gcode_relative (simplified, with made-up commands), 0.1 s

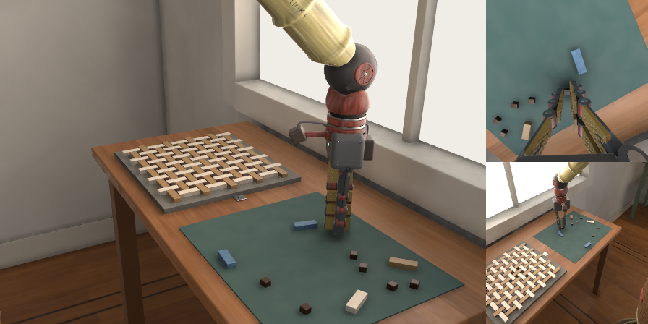R 690 -323 25, 0 0 -100, 78 63 0, 12. Camera -22 -734 469, 69 62 -38, 67 -74 0

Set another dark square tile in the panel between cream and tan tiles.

G91 G1 X0.6 Y7.3 Z10.0 A0.1 B0.1 C1.0 S9.0
